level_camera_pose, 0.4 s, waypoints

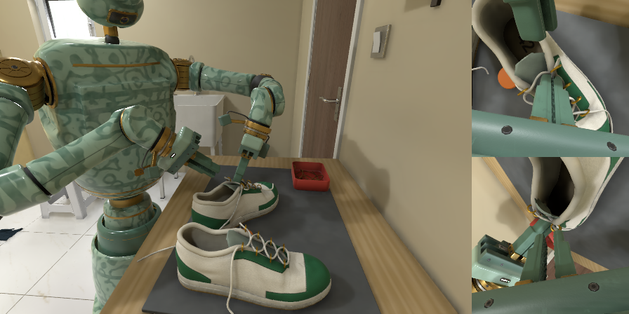R -58 261 565, 78 60 19, -63 73 28, 10. L 3 295 580, -36 91 -19, 6 23 97, 1. Base. Camera 406, 0 37 93, 100 0 0
R486565391578560519437573528010 L501574395464591481506523597001 B500500500

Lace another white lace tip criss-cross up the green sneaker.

R486567397582555512445583497010 L501574395465591481506523597000
